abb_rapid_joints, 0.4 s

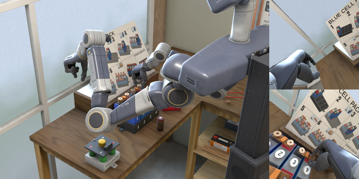R joints 1 41 -35 80 12 -79 18, 582 -11 146, 0 0 -100, 96 29 0, 11, tips 17 28 125, 15 63 126, 7 45 69, -10 42 61, -21 41 56. L joints 45 63 -38 96 33 -105 24, 546 334 324, 0 0 -100, -97 -26 0, 14, tips 15 -26 125, 15 -67 125, 6 -44 74, -10 -40 66, -22 -39 59. Torso joints 632. Base. Camera -666 954 1085, 68 -51 -52, -60 -80 1
T_ROB_R: MoveAbsJ [1.0,41.4,-34.5,80.0,12.1,-78.9,18.2], vmax, fine, tool0;
T_ROB_R: g_MoveTo 10.9;
T_ROB_R: Set_thumb [17.3,28.1,124.9];
T_ROB_R: Set_index [15.2,63.2,126.3];
T_ROB_R: Set_middle [6.8,44.7,69.3];
T_ROB_R: Set_ring [-10.0,42.0,61.4];
T_ROB_R: Set_little [-21.3,40.6,56.0];
T_ROB_L: MoveAbsJ [45.2,62.9,-38.3,95.7,33.2,-105.1,24.4], vmax, fine, tool0;
T_ROB_L: g_MoveTo 13.8;
T_ROB_L: Set_thumb [15.4,-26.5,124.6];
T_ROB_L: Set_index [15.3,-66.9,125.2];
T_ROB_L: Set_middle [6.5,-43.6,74.1];
T_ROB_L: Set_ring [-9.7,-40.0,65.8];
T_ROB_L: Set_little [-21.5,-38.8,59.4];
Set_torso [632.1];
Set_base [0.0,0.0,0.0];

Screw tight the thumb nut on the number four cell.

T_ROB_R: g_MoveTo 5.8;
T_ROB_R: Set_thumb [0.6,32.6,124.5];
T_ROB_R: Set_index [29.7,58.3,125.9];
T_ROB_R: Set_middle [6.8,44.7,68.5];
T_ROB_R: Set_ring [-10.1,41.9,61.4];
T_ROB_R: Set_little [-20.9,40.6,56.2];
T_ROB_L: Set_thumb [15.5,-26.3,124.7];
T_ROB_L: Set_index [15.1,-66.8,125.1];
T_ROB_L: Set_middle [6.4,-43.6,73.8];
T_ROB_L: Set_ring [-9.7,-40.2,65.7];
T_ROB_L: Set_little [-21.1,-38.8,58.7];
Set_base [0.1,-0.2,0.0];
